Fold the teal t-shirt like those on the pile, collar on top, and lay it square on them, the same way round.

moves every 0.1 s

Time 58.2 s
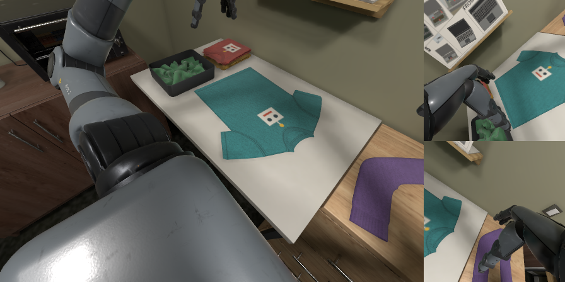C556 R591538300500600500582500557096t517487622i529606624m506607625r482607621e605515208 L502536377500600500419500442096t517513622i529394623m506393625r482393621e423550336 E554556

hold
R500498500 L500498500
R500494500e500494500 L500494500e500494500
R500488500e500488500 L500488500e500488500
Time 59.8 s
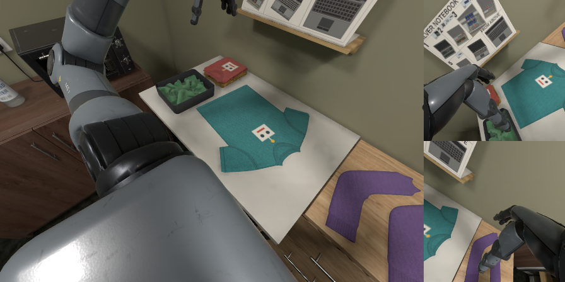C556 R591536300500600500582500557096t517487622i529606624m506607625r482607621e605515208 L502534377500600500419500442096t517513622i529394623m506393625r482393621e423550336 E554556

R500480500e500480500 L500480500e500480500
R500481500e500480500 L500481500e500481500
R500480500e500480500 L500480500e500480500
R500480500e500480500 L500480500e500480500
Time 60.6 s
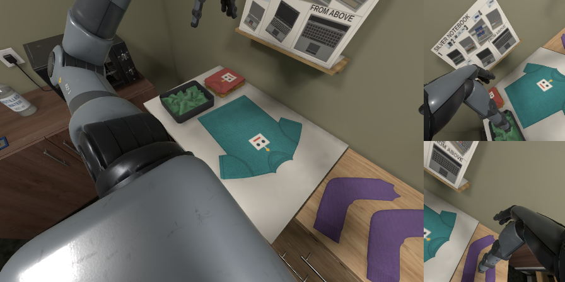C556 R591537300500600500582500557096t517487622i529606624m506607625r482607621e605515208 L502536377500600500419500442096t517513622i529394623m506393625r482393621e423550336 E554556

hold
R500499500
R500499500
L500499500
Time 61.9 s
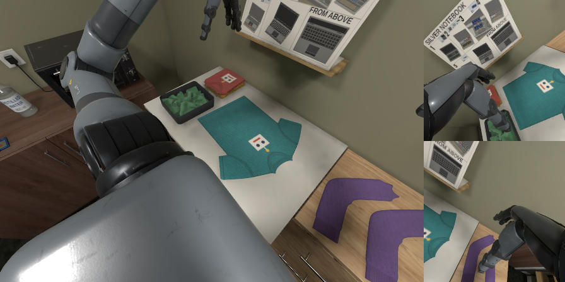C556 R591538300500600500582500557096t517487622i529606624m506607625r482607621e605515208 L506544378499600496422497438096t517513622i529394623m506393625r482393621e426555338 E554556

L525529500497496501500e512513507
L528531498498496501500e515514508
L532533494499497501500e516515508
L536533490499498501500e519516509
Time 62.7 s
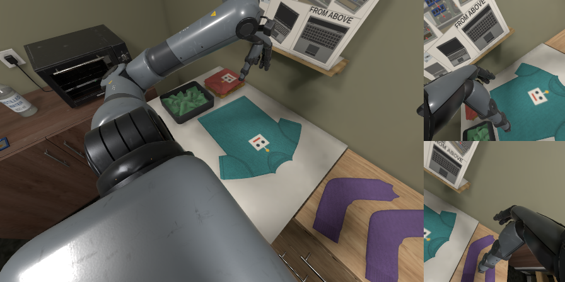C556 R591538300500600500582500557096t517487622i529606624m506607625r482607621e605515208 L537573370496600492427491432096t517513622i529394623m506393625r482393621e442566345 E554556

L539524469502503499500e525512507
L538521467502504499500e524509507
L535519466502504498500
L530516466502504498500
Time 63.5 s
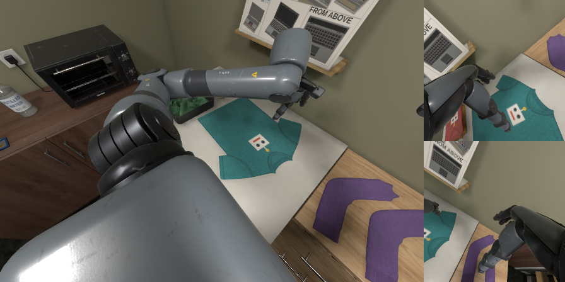C556 R591538300500600500582500557096t517487622i529606623m506607625r482607621e605515208 L562587345498600499420498440096t517513622i529394623m506393625r482393621e461571350 E554556

L510505482501503498500e508501501
L506503489e506500501
L503501495500501500500
hold
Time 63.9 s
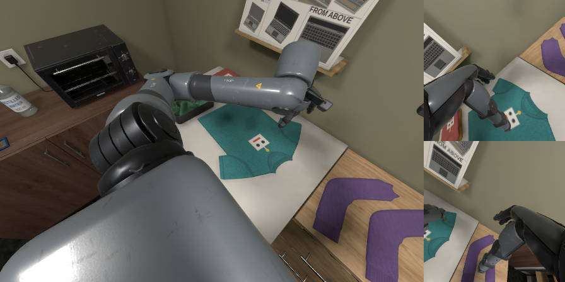C556 R591538300500600500582500557096t517487622i529606624m506607625r482607621e605515208 L566589338500600500418500443096t517513622i529394623m506393625r482393621e464571350 E554556

L500500500
hold
hold
B500500503
B500500514
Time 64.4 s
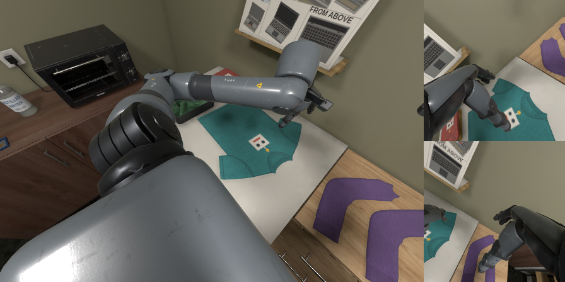C556 R591538300500600500582500557096t517487622i529606624m506607625r482607621e605515208 L566589338500600500418500443096t517513622i529394623m506393625r482393621e464571350 E554556

B500500527
L498500501 B500500531
R498500502 B500500521
L499500500
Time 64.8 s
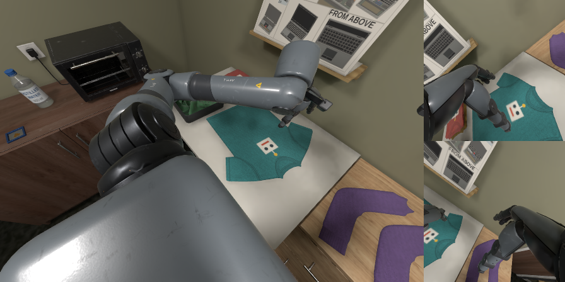C556 R591538300500600500582500557096t517487622i529606624m506607625r482607621e605515208 L566589338500600500418500443096t517513622i529394623m506393625r482393621e463571350 E554556

B500500499
L503499497 B500500500
B500500503
B500500506
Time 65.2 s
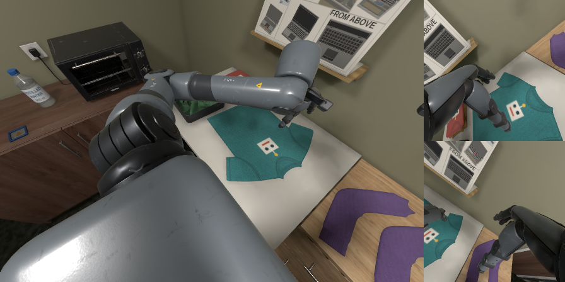C556 R591538300500600500582500557096t517487622i529606624m506607625r482607621e604515208 L566589338500600500418500443096t517513622i529394623m506393625r482393621e463572351 E554556

B500500509
B500500511
B500500512
B500500512
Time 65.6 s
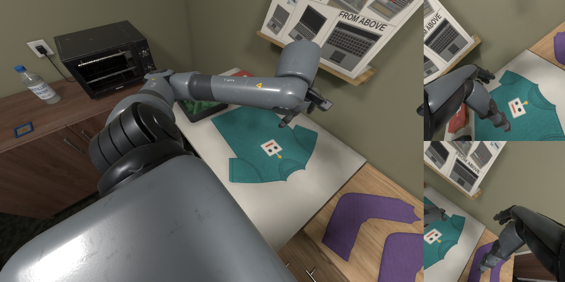C556 R591538300500600500582500557096t517487622i529606624m506607625r482607621e605515207 L566589338500600500418500443096t517513622i529394623m506393625r482393621e464571350 E554556

B500500513
B500500513
B500500515
B500500516
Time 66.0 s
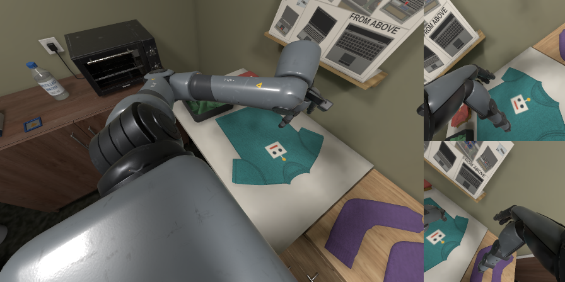C556 R591538300500600500582500557096t517487622i529606624m506607625r482607621e605515208 L566589338500600500418500443096t517513622i529394623m506393625r482393621e464571350 E554556

B500500517
B500500517
B500500517
B500500517
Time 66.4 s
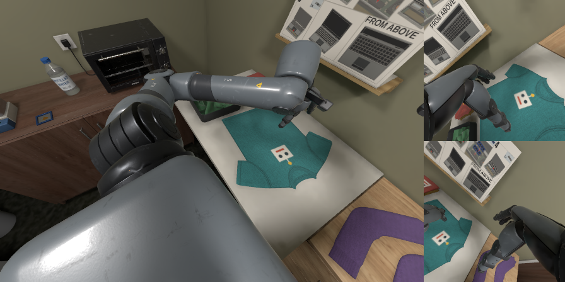C556 R591538300500600500582500557096t517487622i529606624m506607625r482607621e605515208 L566589338500600500418500443096t517513622i529394623m506393625r482393621e464571350 E554556

B500500517
B500500518
B500500518
B500500517
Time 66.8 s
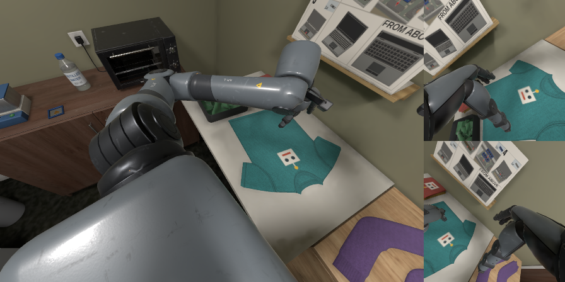C556 R591538300500600500582500557096t517487622i529606624m506607625r482607621e605515208 L566589338500600500418500443096t517513622i529394623m506393625r482393621e464571350 E554556

B500500516
B500500516
B500500516
B500500515
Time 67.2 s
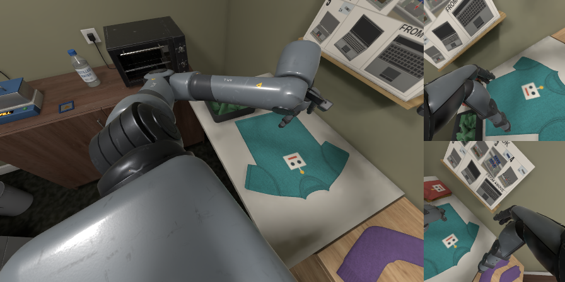C556 R591538300500600500582500557096t517487622i529606624m506607625r482607621e605515208 L566589338500600500418500443096t517513622i529394623m506393625r482393621e463571350 E554556

B500500514
B500500513
B500500512
B500500511
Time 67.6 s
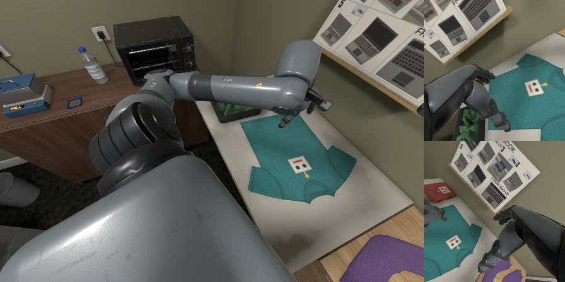C556 R591538300500600500582500557096t517487622i529606623m506607625r482607621e605515208 L566589338500600500418500443096t517513622i529394623m506393625r482393621e464571350 E554556

B500500510
B500500509
B500500507
B500500505
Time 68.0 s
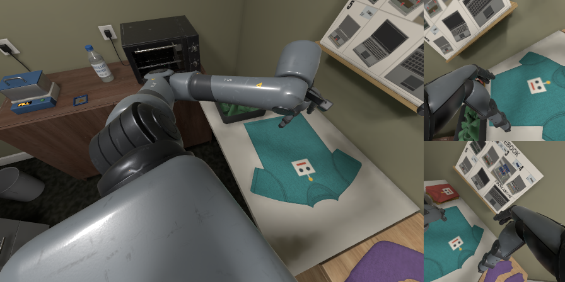C556 R591538300500600500582500557096t517487622i529606623m506607625r482607621e605515208 L566589338500600500418500443096t517513622i529394623m506393625r482393621e464571350 E554556

B500500503
B500500502
hold
hold
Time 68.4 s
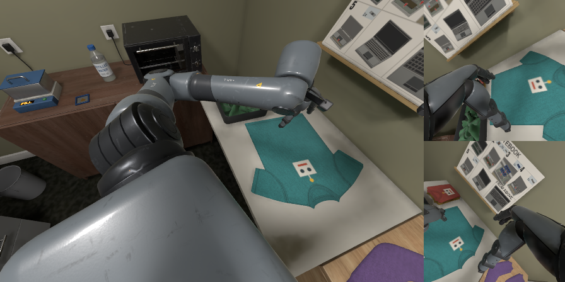C556 R591538300500600500582500557096t517487622i529606624m506607625r482607621e605515208 L566589338500600500418500443096t517513622i529394623m506393625r482393621e464571350 E554556

hold
hold
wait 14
E491499
E467496
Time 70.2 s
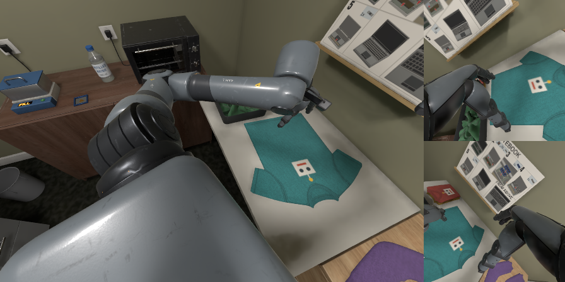C556 R590538302500600500581500559096t517487622i529606624m506607625r482607621e605515210 L564589339500600500419500441096t517513622i529394623m506393625r482393621e462572349 E553556

E434491
E401487
E376483
E365482
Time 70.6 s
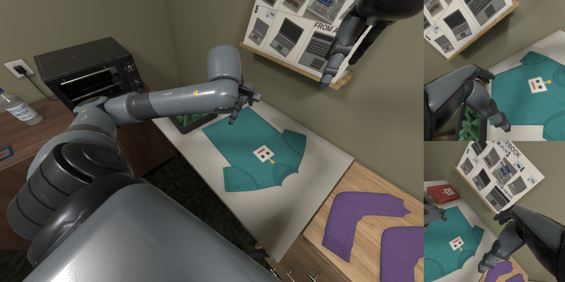C553 R553539332500600500550500587096t517487622i529606624m506607625r482607621e606516254 L515590355500600500450500413096t517513622i529394623m506393625r482393621e417573323 E529553

E368483
E387485
E418489
hold
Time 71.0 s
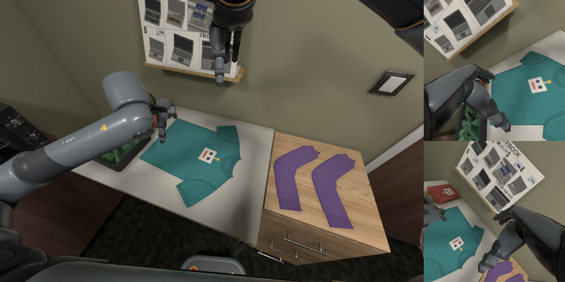C549 R503540345500600500506500600096t517487622i529606624m506607625r482607621e584517299 L458591348500600500495500400096t517513622i529394623m506393625r482393621e385574275 E502549

hold
hold
hold
hold
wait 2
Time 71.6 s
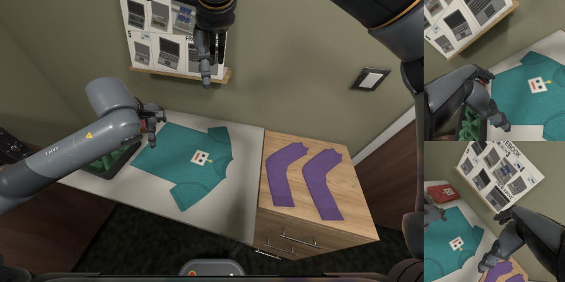C549 R498540345500600500501500600096t517487622i529606624m506607625r482607621e581517302 L453591346500600500499500400096t517513622i529394623m506393625r482393621e383574270 E500549

B497500500
B487500500
B471500500
B457500500
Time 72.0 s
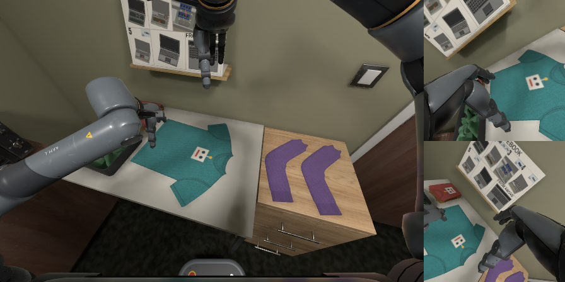C549 R498541344500600499501501600096t517487622i529606623m506607625r482607621e581517301 L453592345500600499499499400096t517513622i529394623m506393625r482393621e383574270 E500549

B451500500
B452500500
B462500501
B477500500
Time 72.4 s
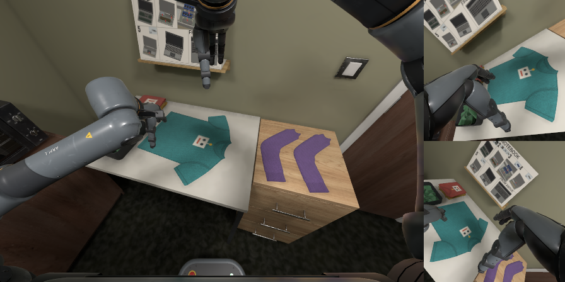C548 R498539345500600501501499600096t517487622i529606623m506607625r482607621e581517307 L453590347500600501499501400096t517513622i529394623m506393625r482393621e383574275 E500549

B493500502
B501500507
B502500516
B500500527
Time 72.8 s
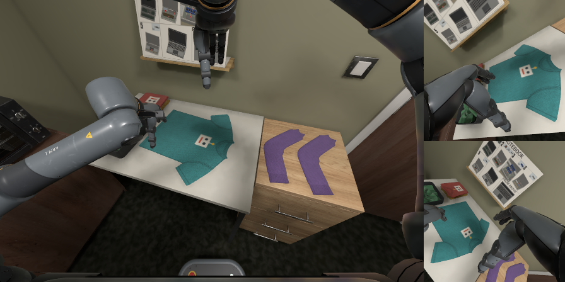C549 R498541344500600499501501600096t517487622i529606623m506607625r482607621e582517300 L453591346500600499499499400096t517513622i529394623m506393625r482393621e383574270 E500549

R498497493 L498497494 B499500537
B500500545
R498500500 B500500552
B500500557
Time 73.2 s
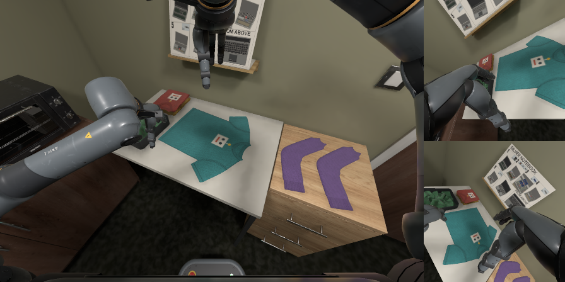C549 R498540345500600500501500600096t517487622i529606623m506607625r482607621e583517301 L453591346500600500499500400096t517513622i529394623m506393625r482393621e385574273 E500549

R500501503 L500501502 B500500564
B500500569
B500500574
R498499497 B500500578
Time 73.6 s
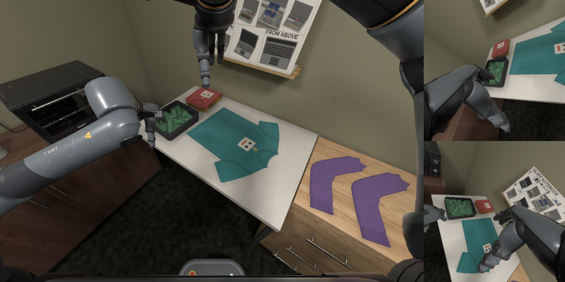C549 R497540345500600500501500600096t517487622i529606623m506607625r482607621e581517302 L453591346500600500499500400096t517513622i529394623m506393625r482393621e383574270 E500549

B500500581
L500500500 B500500583
B500500583
B500500581
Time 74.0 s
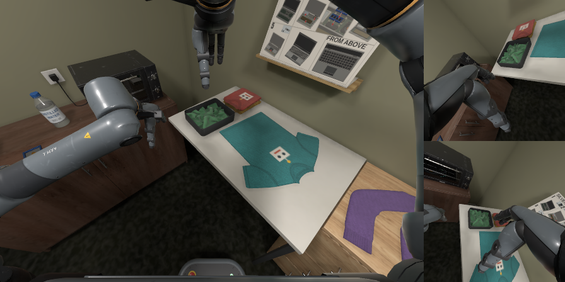C549 R497540345500600500501500600096t517487622i529606623m506607625r482607621e583517299 L452591346500600500499500400096t517513622i529394623m506393625r482393621e385574273 E500549

B500500581
B500500578
B500500575
B500500569
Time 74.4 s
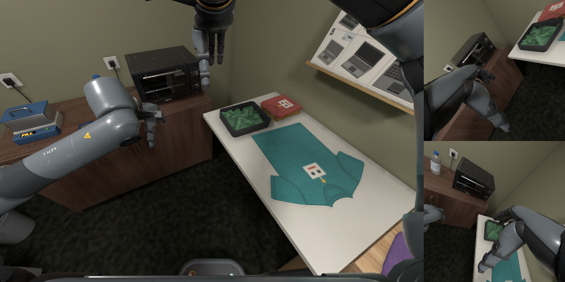C549 R497540345500600500501500600096t517487622i529606623m506607625r482607621e581517302 L452591346500600500499500400096t517513622i529394623m506393625r482393621e383574270 E500549

L501500500 B500500563
B500500557
B500500550
L501500500 B500500542
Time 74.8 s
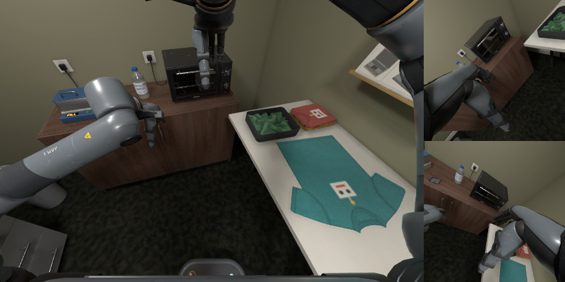C549 R497540345500600500501500600096t517487622i529606623m506607625r482607621e582517301 L453591346500600500499500400096t517513622i529394623m506393625r482393621e384574272 E500549

R502500500 B500500532
B500500524
L502499500 B500500515
R502500500
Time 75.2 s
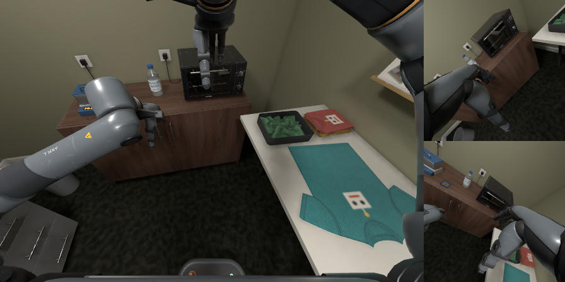C549 R498540345500600500501500600096t517487622i529606623m506607625r482607621e581517302 L453591346500600500499500400096t517513622i529394623m506393625r482393621e384574270 E500549

L502500500 B504500501
B511500499
B520500499
B528500499
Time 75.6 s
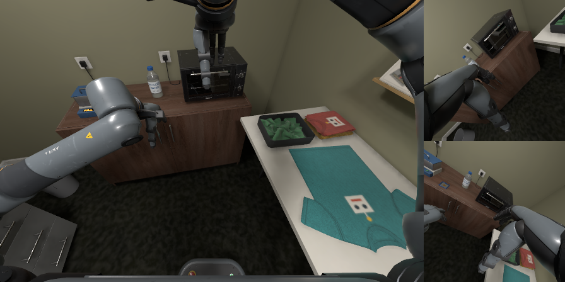C549 R498540345500600501501499600096t517487622i529606623m506607625r482607621e581517302 L453591346500600500499500400096t517513622i529394623m506393625r482393621e383574270 E500549

B537500500
B544500500
B550500500
B555500500
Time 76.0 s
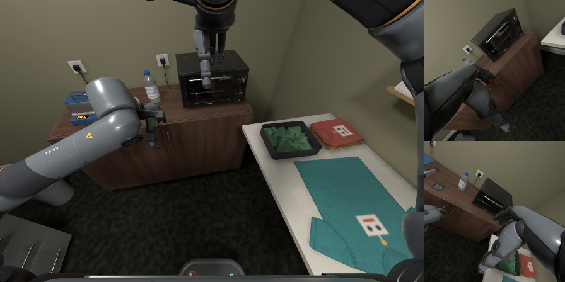C549 R498540345500600500501500600096t517487622i529606623m506607625r482607621e581517303 L453591346500600500499500400096t517513622i529394623m506393625r482393621e384574271 E500549

B559500500
B563500500
B565500500
B567500499
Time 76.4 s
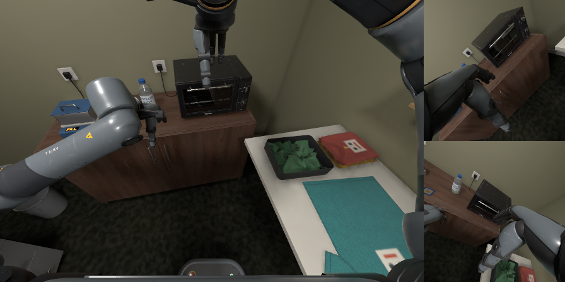C549 R498540345500600500501500600096t517487622i529606623m506607625r482607621e581517299 L453591346500600500499500400096t517513622i529394623m506393625r482393621e383574267 E500549

B567500499
B566500499
L500499499 B564500500
B560500500
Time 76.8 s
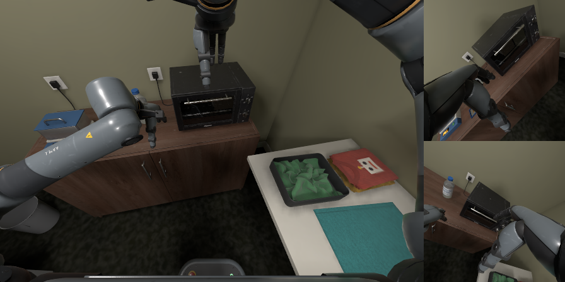C549 R498540345500600500501500600096t517487622i529606623m506607625r482607621e581517298 L453591346500600500499500400096t517513622i529394623m506393625r482393621e383574267 E500549

B556500500
B552500500
B545500500
B538500500
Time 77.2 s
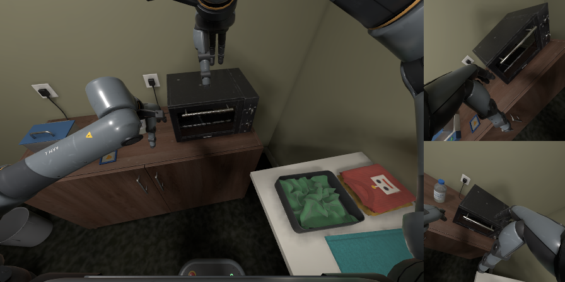C549 R498540345500600500501500600096t517487622i529606623m506607625r482607621e581517299 L453591346500600500499500400096t517513622i529394623m506393625r482393621e383574267 E500549

B529500500
R500498496 B521500500
B513500500
B505500499
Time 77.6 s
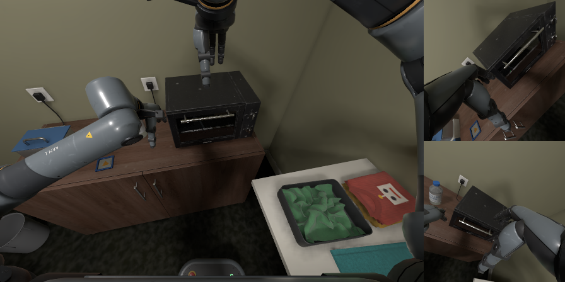C549 R498540344500600500501500600096t517487622i529606623m506607625r482607621e581517301 L453591346500600500499500400096t517513622i529394623m506393625r482393621e383574269 E500549

B500500496
B499500489
B500500480
R502500501 B500500472
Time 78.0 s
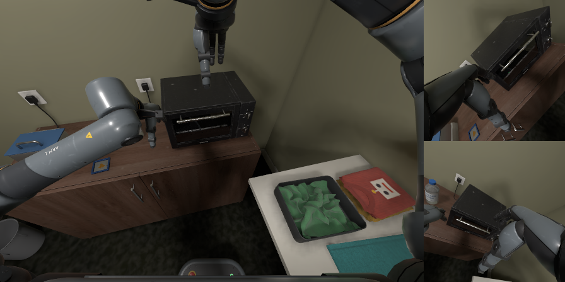C549 R498540345501600500501500600096t517487622i529606623m506607625r482607621e581517303 L453591346500600500499500400096t517513622i529394623m506393625r482393621e383574270 E500549

L502501502 B500500466
B500500459
R501500499 B500500453
B500500447
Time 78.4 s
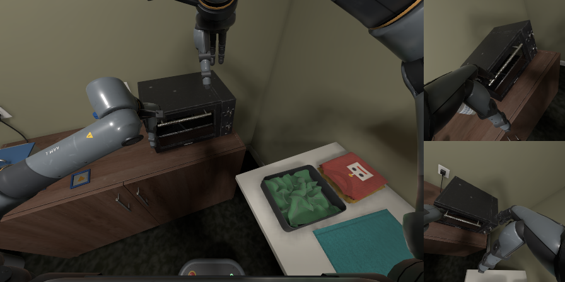C549 R498540345500600500501500600096t517487622i529606623m506607625r482607621e580517304 L453591346500600500499500400096t517513622i529394623m506393625r482393621e383574268 E500549

B500500442
R501500500 B500500436
L502500501 B500500432
B500500427
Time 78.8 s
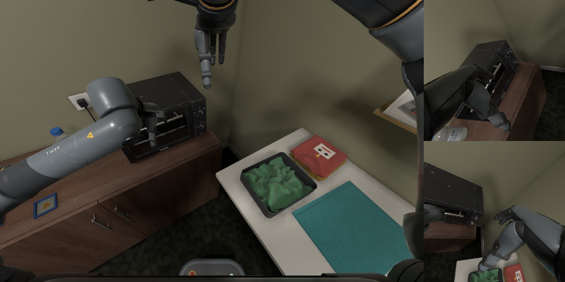C549 R498540345500600500501500600096t517487622i529606623m506607625r482607621e582517302 L453591346500600500499500400096t517513622i529394623m506393625r482393621e384574271 E500549

B500500423
R501499499 B500500420
B500500418
B500500416
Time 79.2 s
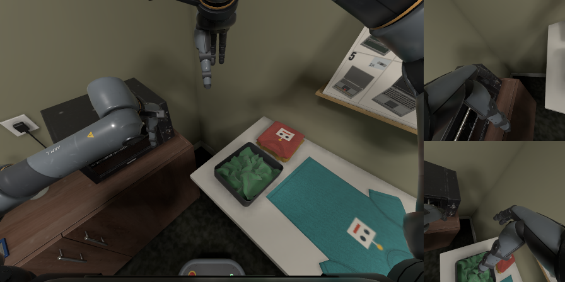C549 R498540345500600500501500600096t517487622i529606623m506607625r482607621e579517304 L453591346500600500499500400096t517513622i529394623m506393625r482393621e382574267 E500549

B500500415
B500500415
B500500416
B500500416
